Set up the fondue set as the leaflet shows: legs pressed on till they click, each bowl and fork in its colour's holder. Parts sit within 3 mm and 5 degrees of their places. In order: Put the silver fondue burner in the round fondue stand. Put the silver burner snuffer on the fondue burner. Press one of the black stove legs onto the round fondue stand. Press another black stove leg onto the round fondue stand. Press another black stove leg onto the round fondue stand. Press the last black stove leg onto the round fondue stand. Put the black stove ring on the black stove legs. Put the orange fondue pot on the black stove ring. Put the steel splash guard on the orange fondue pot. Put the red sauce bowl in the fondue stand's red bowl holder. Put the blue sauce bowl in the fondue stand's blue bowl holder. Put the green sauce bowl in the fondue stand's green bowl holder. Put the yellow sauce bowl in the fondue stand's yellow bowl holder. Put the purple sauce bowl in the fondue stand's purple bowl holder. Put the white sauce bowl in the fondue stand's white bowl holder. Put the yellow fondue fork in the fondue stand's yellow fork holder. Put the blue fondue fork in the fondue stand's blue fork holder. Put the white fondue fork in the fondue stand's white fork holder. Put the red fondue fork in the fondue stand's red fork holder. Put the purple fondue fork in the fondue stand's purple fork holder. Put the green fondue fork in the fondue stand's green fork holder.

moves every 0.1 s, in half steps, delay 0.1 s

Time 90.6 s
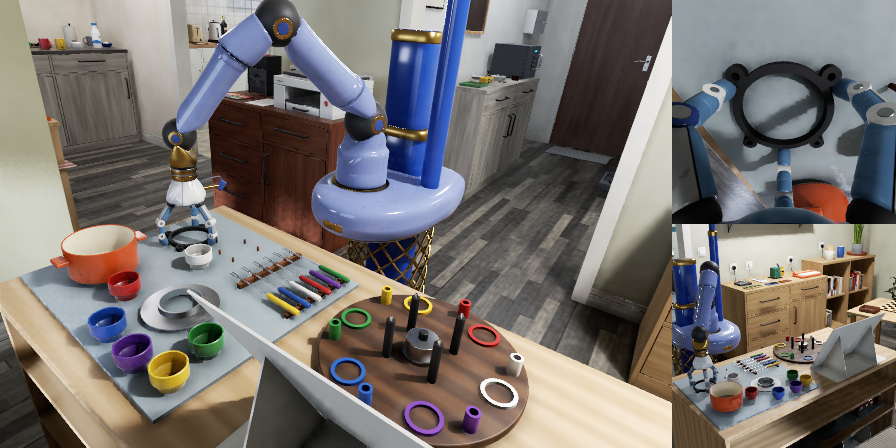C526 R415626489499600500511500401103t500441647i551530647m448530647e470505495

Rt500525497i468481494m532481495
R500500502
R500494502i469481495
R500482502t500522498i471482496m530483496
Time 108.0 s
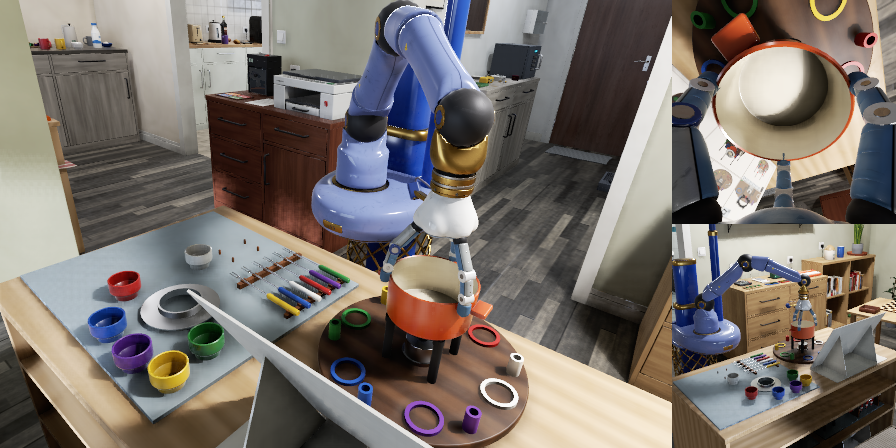C526 R543589391500600500599500487133t500425648i565537648m437536649e530504468

Rt500514503i484488504m517490503
Rt500500501i500500501m500500501
Rt500499500i501500500m499500500
R500498502t500499500i501500500m499501500
Rt500499500i500500501m499500500
Rt500498501
Ri500500501m500500501
R500496500t500499500
R498474500e507492507
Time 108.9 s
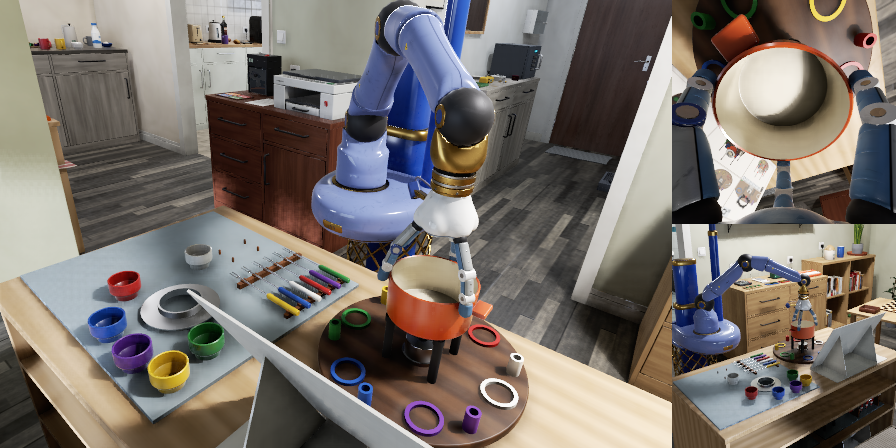C526 R543589391500600500599500487141t500420648i568539649m433538648e530504468

R490452502500502500500t500501498i501501498m499501498e503486514
R457452510500506500500t500507499i496498498m503498498
R418468518500510500500t500511499i493496498m506497498
R395484525500514500500t500511500i492496499m508496499
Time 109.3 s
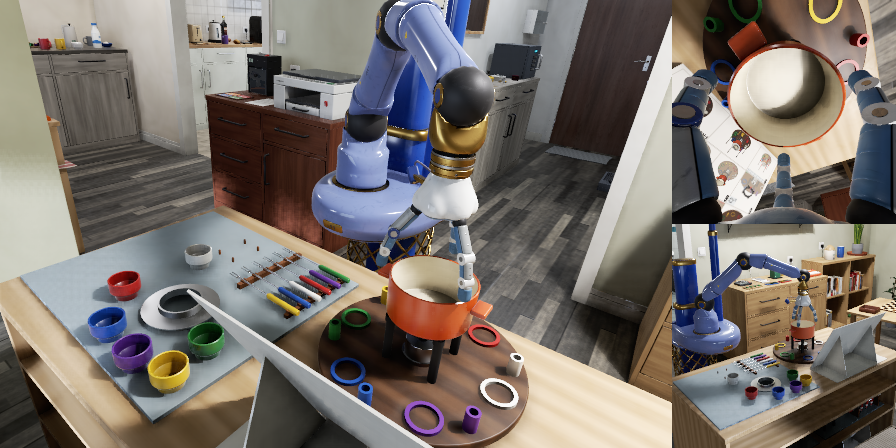C526 R540582392500600500599500485138t500422647i567539648m434538648e530501471

R391494528500514500500t500509500i491495499m509495499
R391500528500512502500t500506500i491495500m509495500
R389500528500512502500t500505500i492495500m508495500
R389498526500514500500t500505500i496497500m504498500
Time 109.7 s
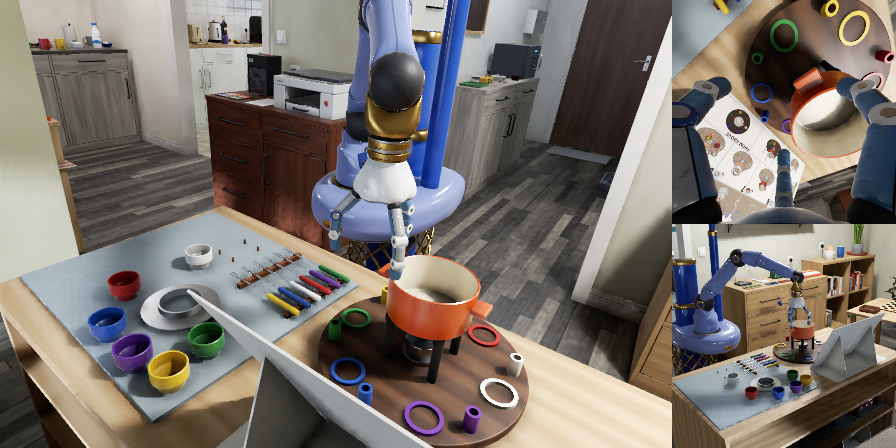C526 R518580398500600499597500476113t500435647i556532647m444532647e521496476

R389498526502514500500t500504500i501500500m500500499
R389498526502514500500t500506501i487492500m513493500
R389500528500514502500t500498500i498499500m501499500
R389500528500514502500t500502499
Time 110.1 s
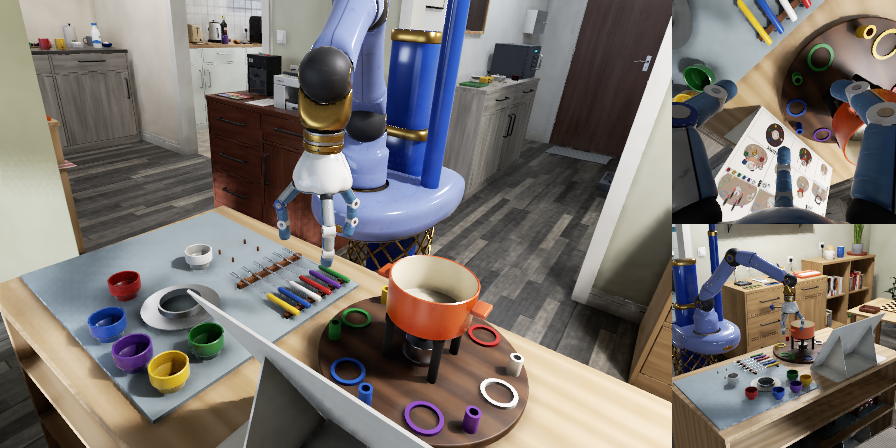C526 R495580403500600500594499466102t500440647i551529647m450529646e512495479

R391500528500512500500t500501499e465506501
R391500526500512500500
R389500526500514502500m499501500
R389506526500514502500
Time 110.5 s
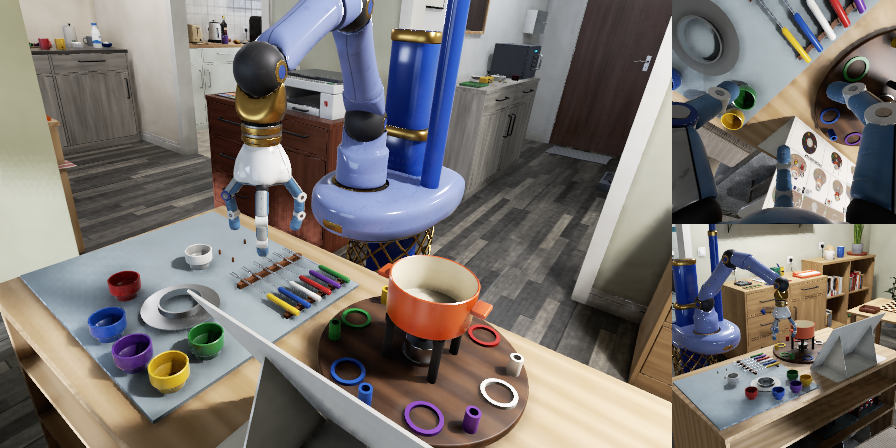C526 R472580409500600499591499458099t500442646i549528647m450529647e504495480

R391516526500514500500
R395530527500514500500
R401546526500514502500
R414566521498512502500
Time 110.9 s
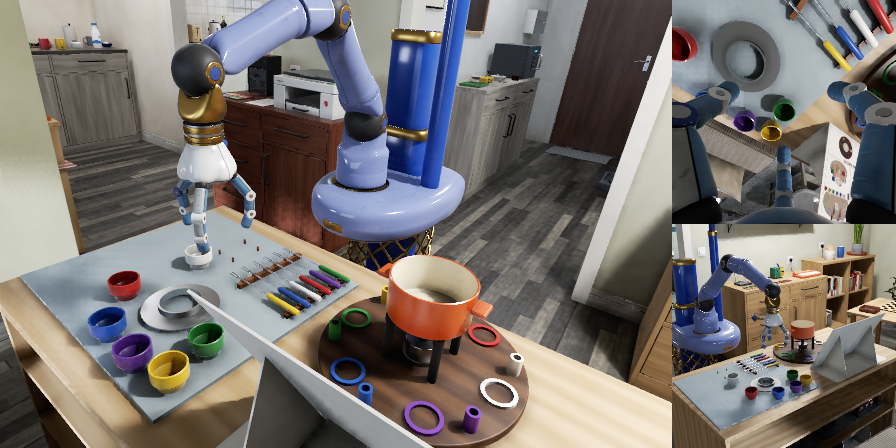C526 R449583414501600500586500449100t500442646i550528647m450529647e494501478

R432582516498512500500
R451594512500514500500
R469598510500514502500
R487586505498510502500
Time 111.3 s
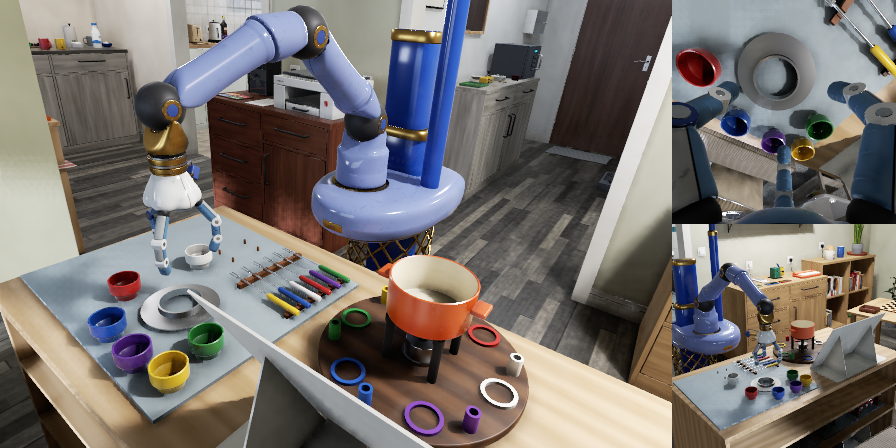C526 R434599418501600500581499441100t500442646i550529647m450529647e484510475

R496564503498506502500
R502536500
hold
hold
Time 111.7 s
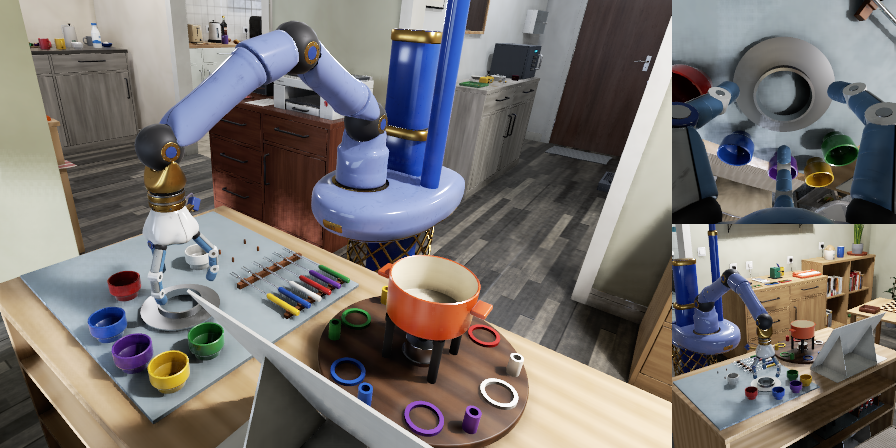C526 R432614418500600500578500437100t500442646i550529647m450529647e481516472

R500498500
R500504500
R498526500
R498546500e495526485
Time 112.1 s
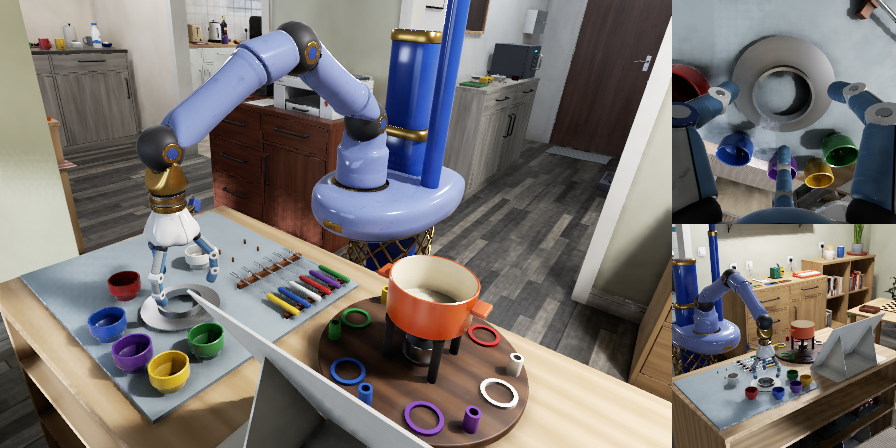C526 R432614418499600500578500437100t500442646i550529647m450529647e481516472

R498546500500500498500
R500532500t500503500i498499500m502499500
R500520500500500500500t500505500i496498500m504498500
R502516500t500505500
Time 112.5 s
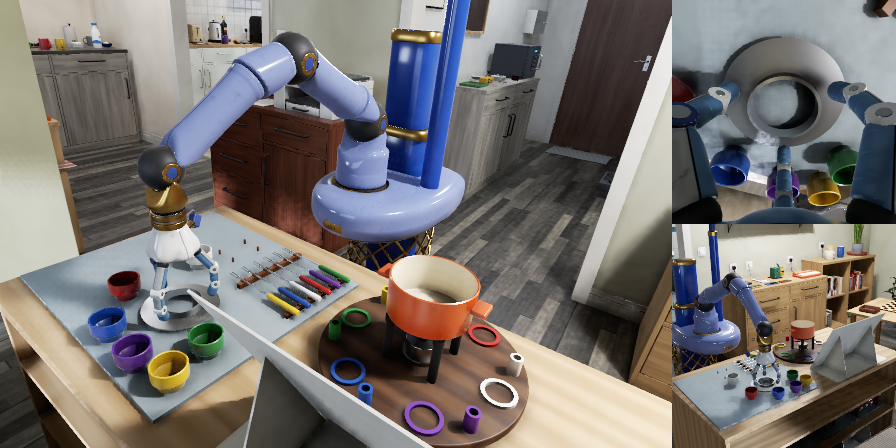C526 R432622418500600500578500437099t500442646i550528647m450529647e480520470

R500508500t500499500i499500500m501500500
Rt500504500i493496500m507496500
Rt500512499i484491498m516490498
Rt500516499i480488497m521487498
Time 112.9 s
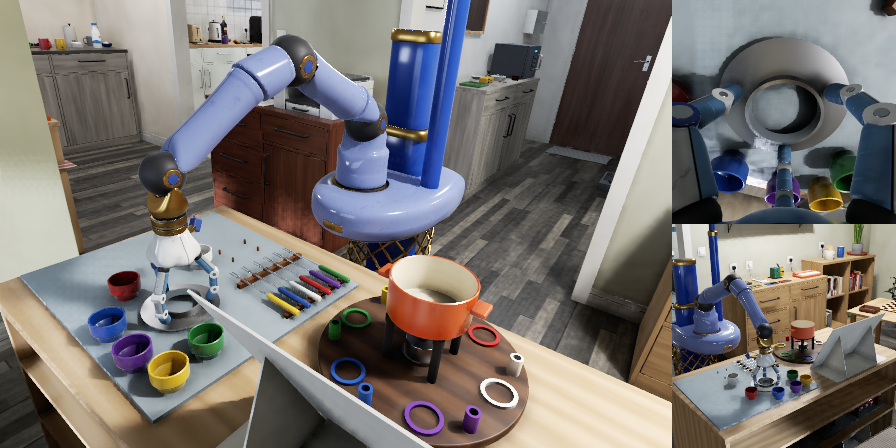C526 R432624418500600500578500437093t500446646i546527647m453528647e480521470

Rt500523496i473484492m528483493
Rt500520496i475486493m524486494
R500496500t500517497i478488494m521488495
R500490500t500514498i482489496m518490497
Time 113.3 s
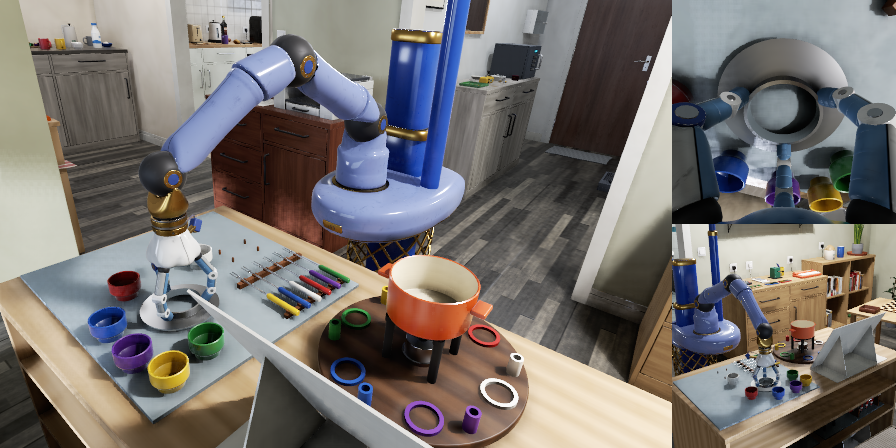C526 R432624418500600500578500437076t500453646i539523646m460523646e480521470

R500480500t500512498i485491497m515491497
R500472500t500510499i487492498m513492498
R500468500t500509499i488492498m512493498
R500468500
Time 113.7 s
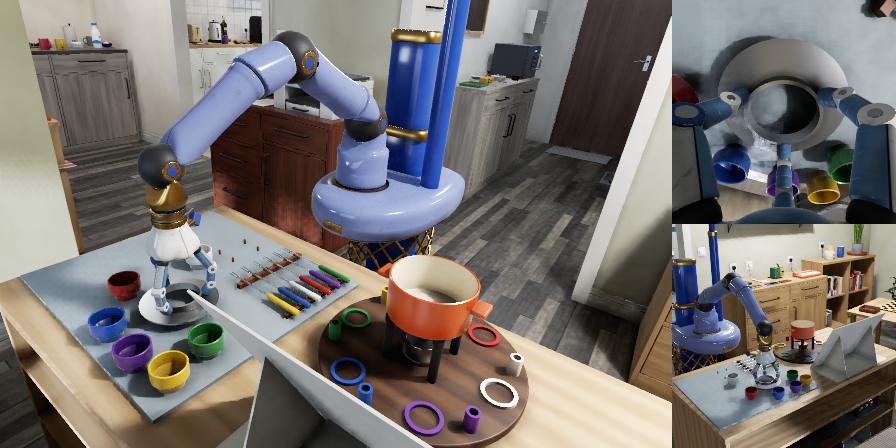C526 R432620418500600500578500437077t500453646i540523646m460523646e480519470

R500476500t500509499i488493498m511494498
hold
hold
hold
R502472500
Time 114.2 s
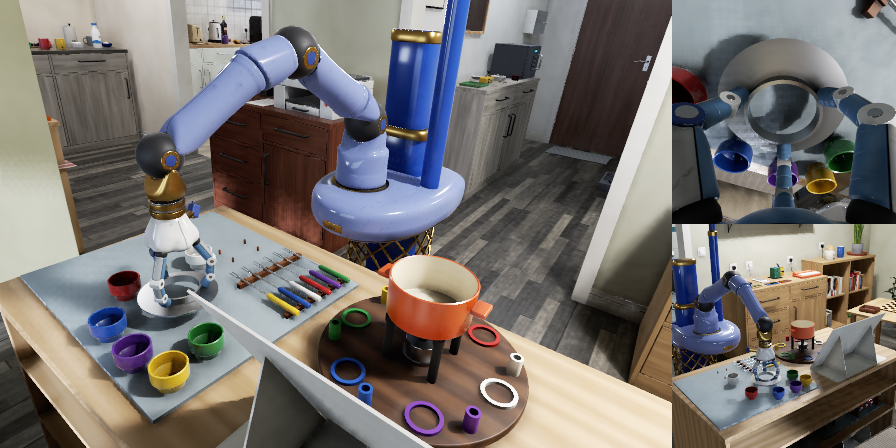C526 R432616418500600500578500437077t500452646i540523646m460523646e481517471

R504444499
R510414498
R517402495
R531396492
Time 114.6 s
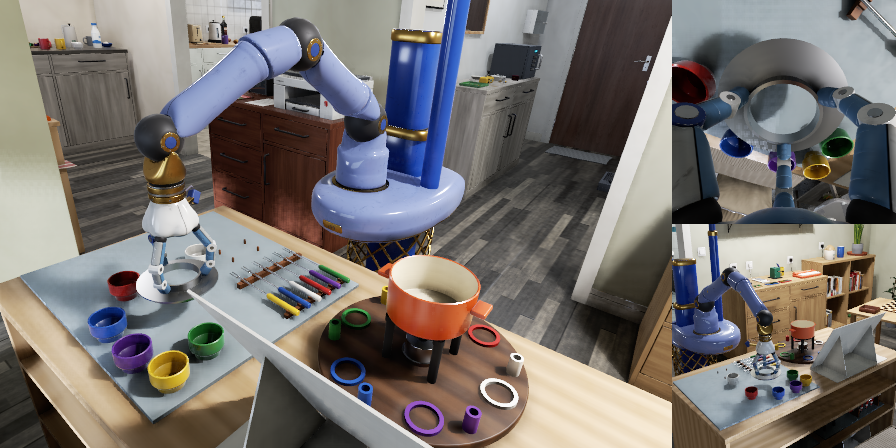C526 R433606418500600500578500437077t500452646i540523646m460523646e483513474

R547400489
R566410483
R582426480
R595446477502500500500e558466505
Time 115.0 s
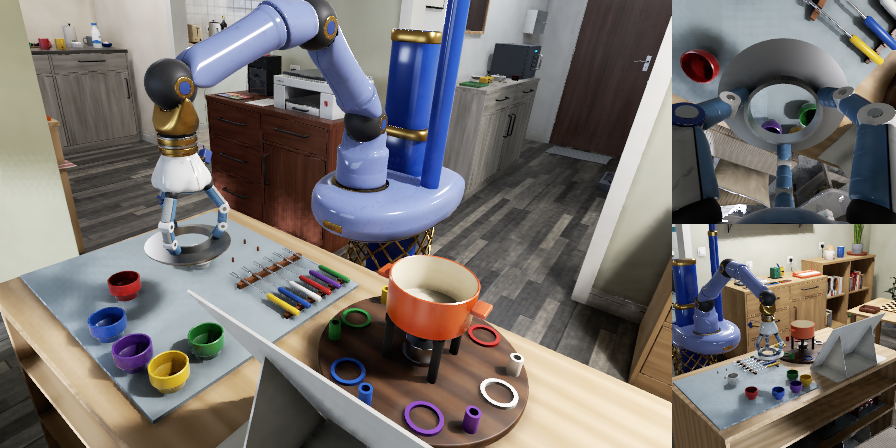C526 R444584415500600500578500437077t500452646i540523646m460523646e493501478

R603462476
R609478474
R609490474
R609496474
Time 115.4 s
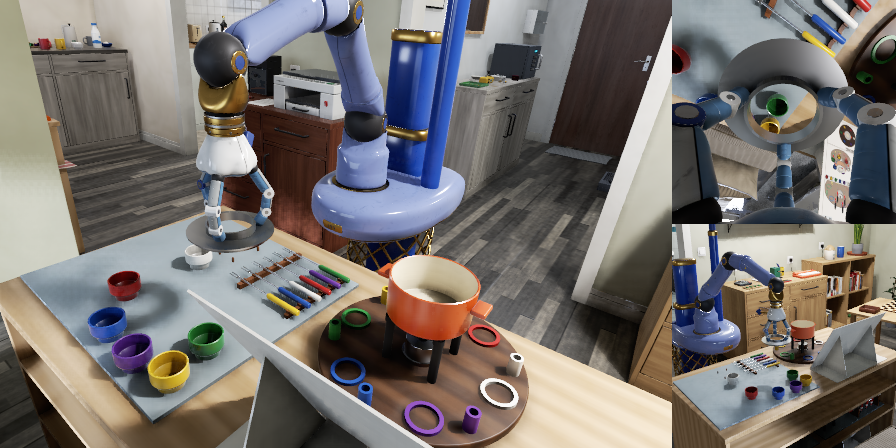C526 R466577410500600500577500437077t500452646i540523646m460523646e505496479

R611498474
R611500474500498500500
R611500474
R609498474
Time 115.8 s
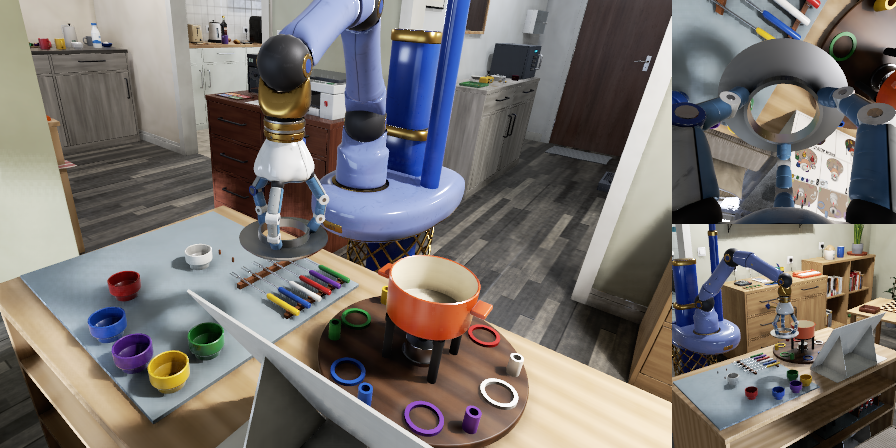C526 R486577405500600500578500437077t500452646i540523646m460523646e512494479

R609498474
R611500474
R611500474
R609498474500500500500
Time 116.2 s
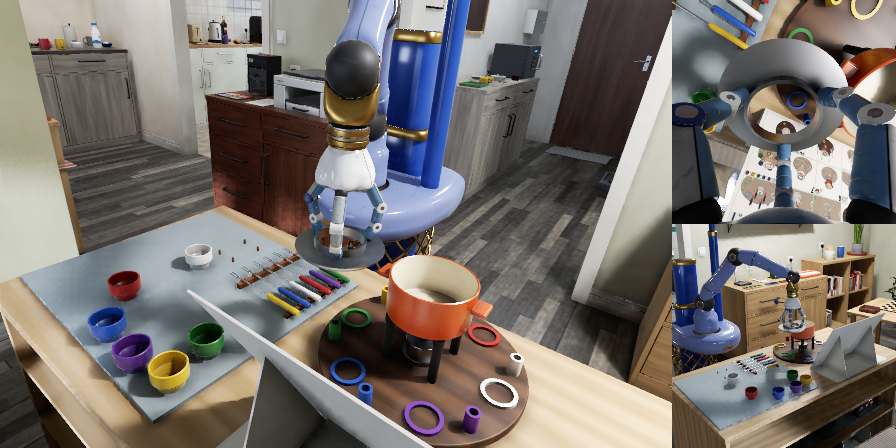C526 R512577399500600500578501437077t500452646i540523646m460523646e522495477

R609500474e549520478
R607500475
R601502476
R576508481i488492498m512494498
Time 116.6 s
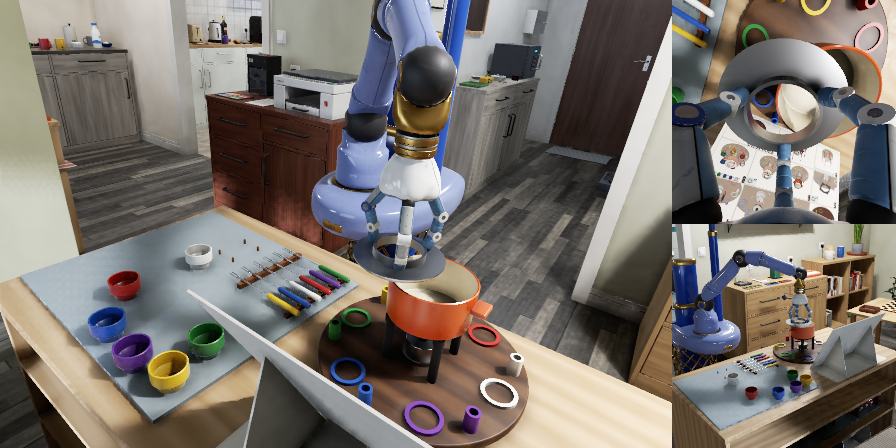C526 R534577394499600501578501437077t500452646i540523646m460523646e532500472

R549516488
R522512496
R506504499
hold
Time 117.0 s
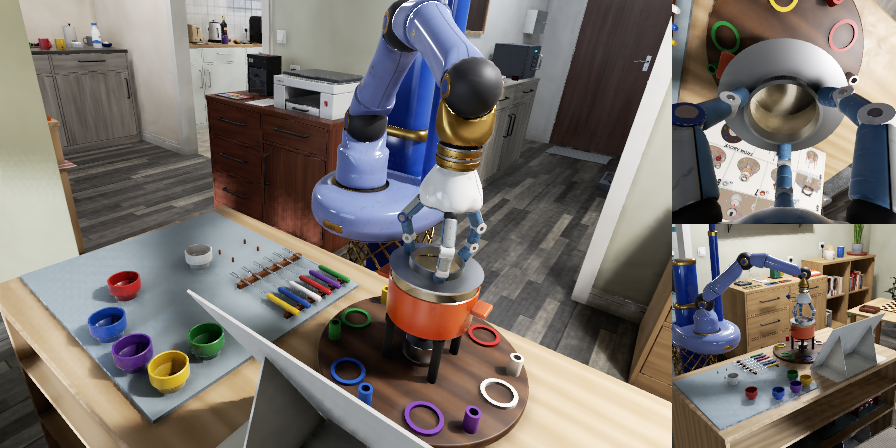C526 R543580392499600501578501437077t500452646i540523646m460523646e534502470

hold
R498508500500500498500
R498516500
R498518500
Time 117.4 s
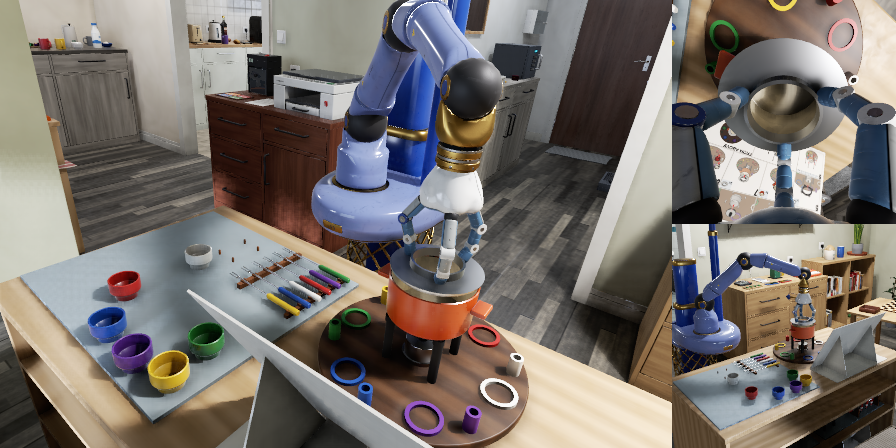C526 R543581391500600500578500437077t500452646i540523646m460523646e534502470

R498514502
R498510502
R500508500
hold
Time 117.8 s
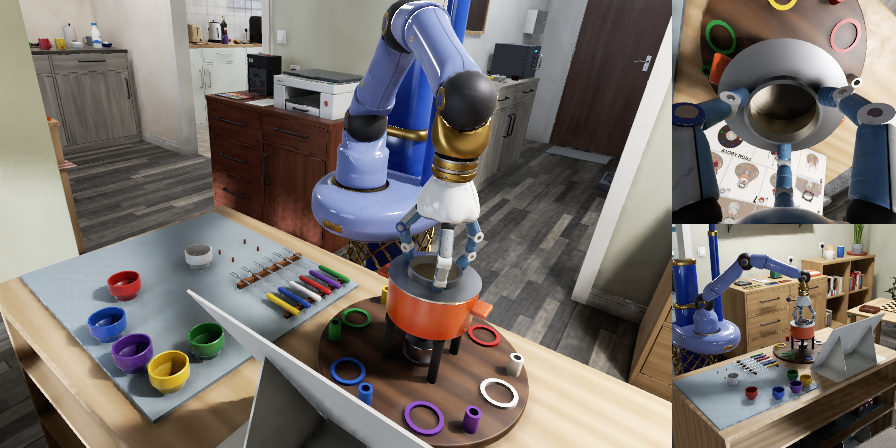C526 R543584392500600500578500437077t500452646i540523646m460523646e534503470

hold
hold
Rt500505499i494496499m506496499
R498498500502500500500t500500501i500500501m500500501
Rt500499500i501501500m499501500
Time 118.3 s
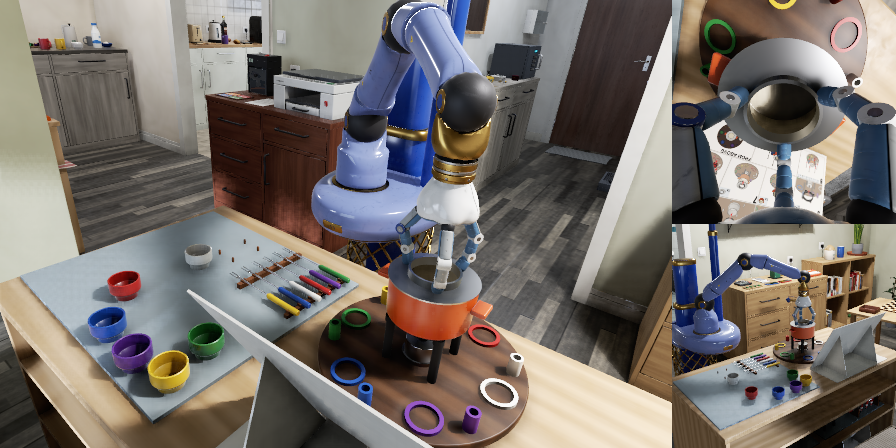C526 R543584391500600500578500437078t500452646i540522647m460523646e534503470

Rt500498500i501501500m499501500
Ri501501500m498501500
Rt500497500i502501500m498501500
Rt500494500i506504500m493504500
Rt500495500m492504500
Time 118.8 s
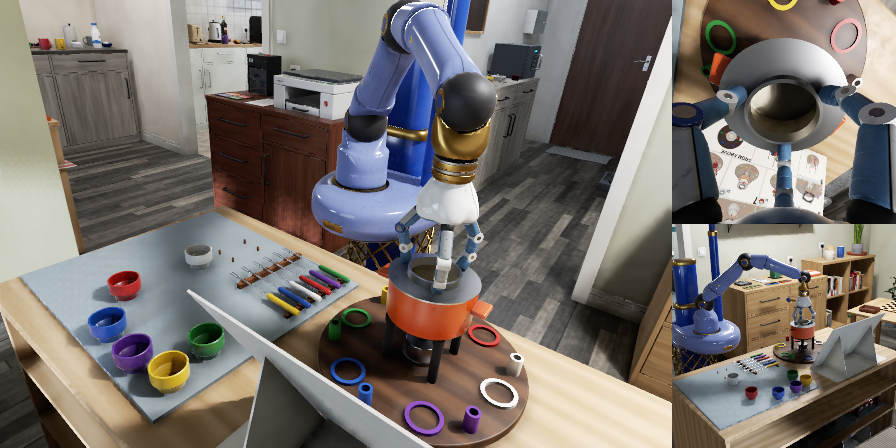C526 R543584392500600501578500437084t500449647i543524647m458525646e534503469

Rt500497500m492504500
R500496500m494503500
R496478501m498501500
R486458503t500503500i498499500m502499500
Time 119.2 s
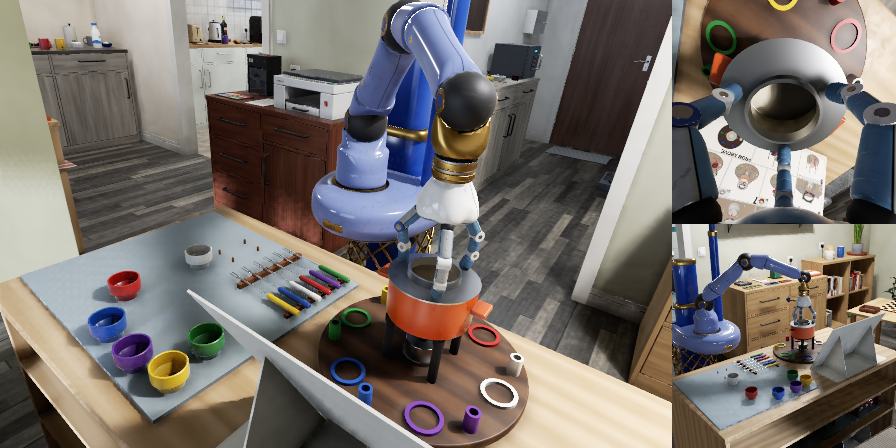C526 R543584392500600501578500437097t500445647i548527647m450529646e534503469

R453460511t500505500i493496500m508495500
R421474522t500507500i496498500m511494500
R399488526500498500500t500503500i496498500m509495500
R395496527t500504500i496498500m504497500
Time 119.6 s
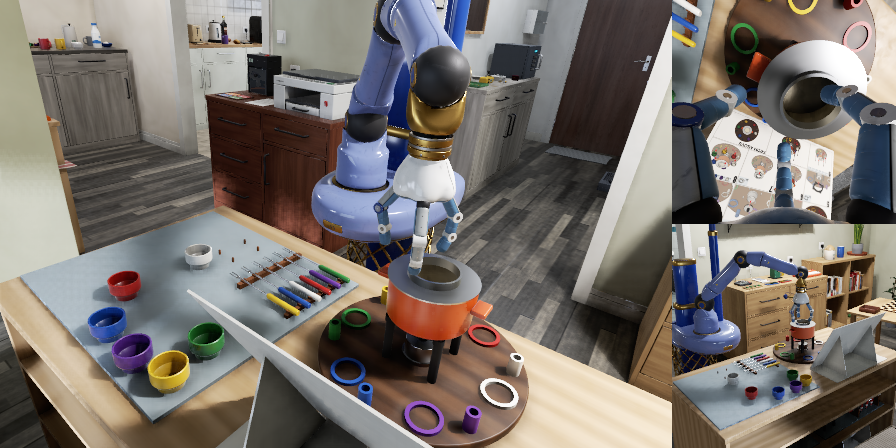C526 R531577394501600500578500437084t500450647i543525647m457525646e529499473

R393500527t500500499i499499500m501499500
R391500528500498500500t500506499i493496499m507496499
R393498527t500501500i499499500m501499500
R393500527t500504500i495497499m504498499e467494511
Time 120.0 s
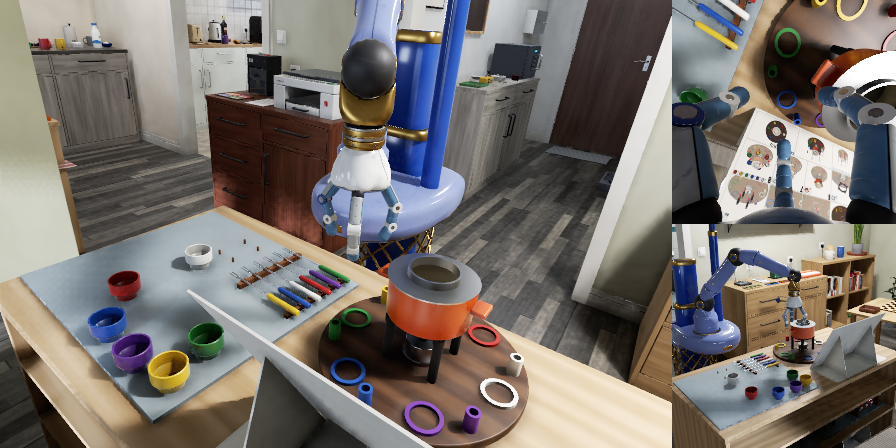C526 R509577400501600500579499439075t500454646i539523647m462522646e520495477

R393500527t500500501i501500500m498501500
R393500527
R391500528500498502500
R391500528i501501500m499501501
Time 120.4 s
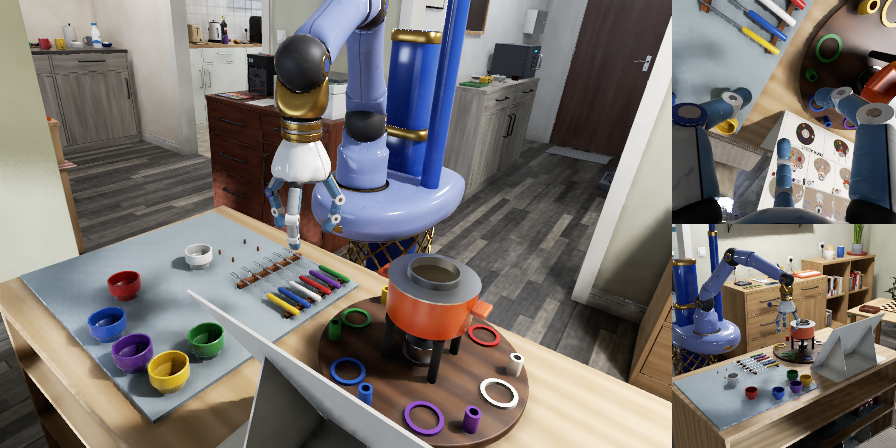C526 R487577406501600500579499439074t500454647i539522646m462522646e513494480

R393500527500498500500
R393500527
R393500527
R395500527
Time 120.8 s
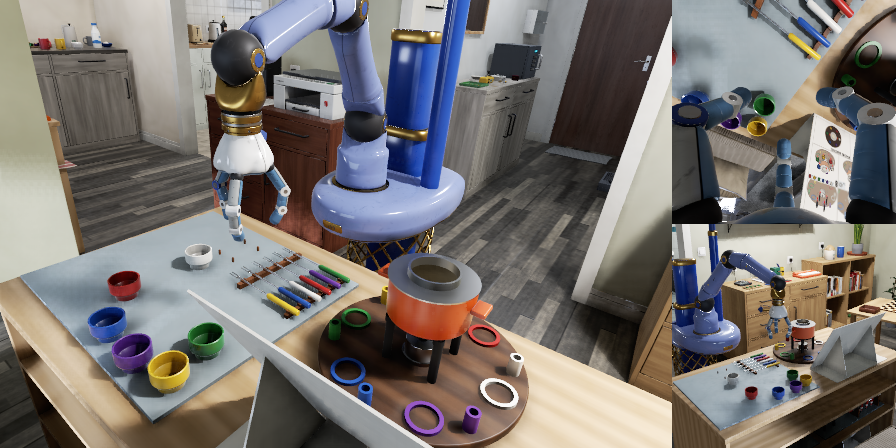C526 R462577412501600500580499440075t500454647i539523646m461523647e501496480

R393500527500498502500
R393502527
R393502527
R393502527498500500500
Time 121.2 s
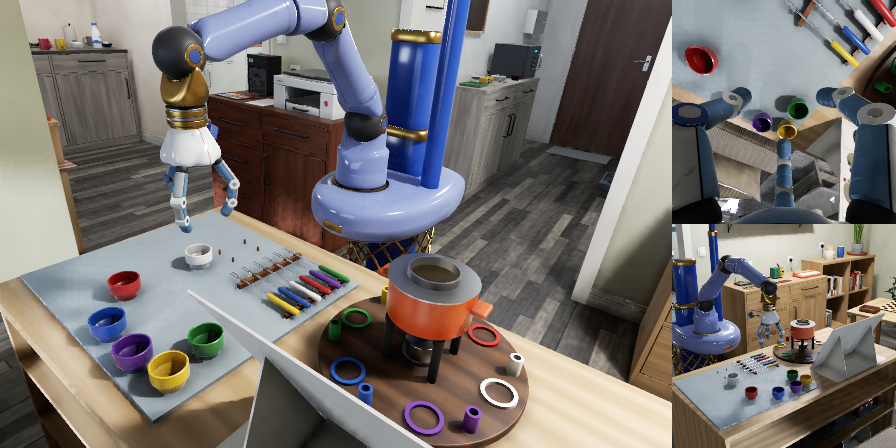C526 R442577417501600501581500441075t500454647i539523646m461523647e493500480

R393510527498498500500
R393518527
R399534526
R407550525
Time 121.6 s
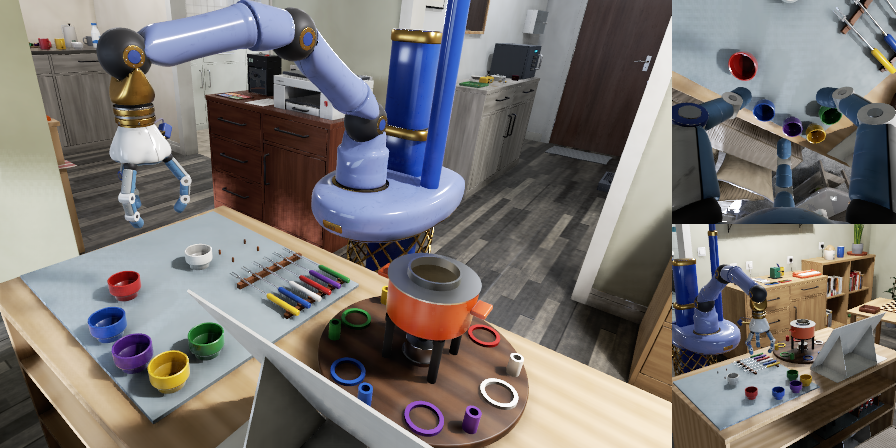C526 R418581424501600500581499442075t500454647i539523646m461523647e476513479

R420570520
R436584517498498502500
R458594512
R475596507e483542487
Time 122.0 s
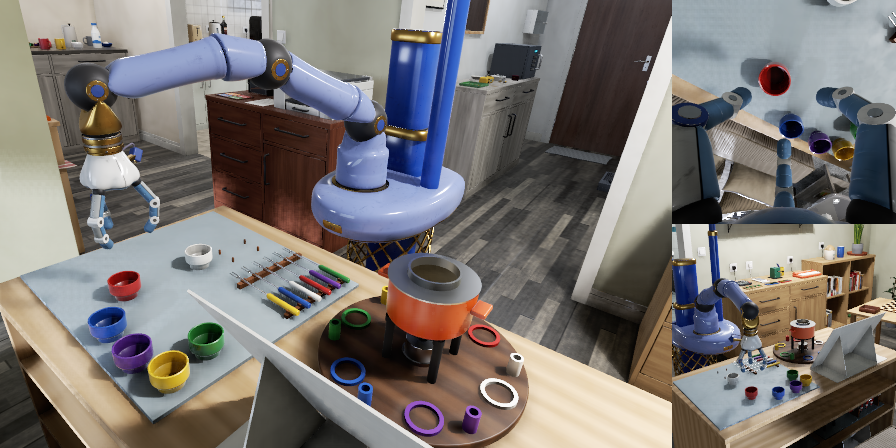C526 R404597427501600500582499443075t500454647i539523646m461523647e466527478

R488584502
R496566501
R500536500
R500514500500498500500
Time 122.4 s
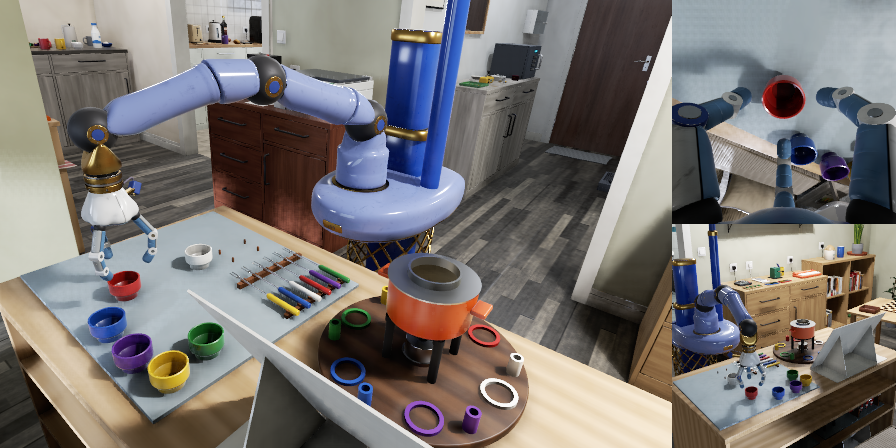C526 R402611428500600500582500443075t500454647i539523646m461523647e465532477

hold
R500500500500500500500
R502500500
R502518498
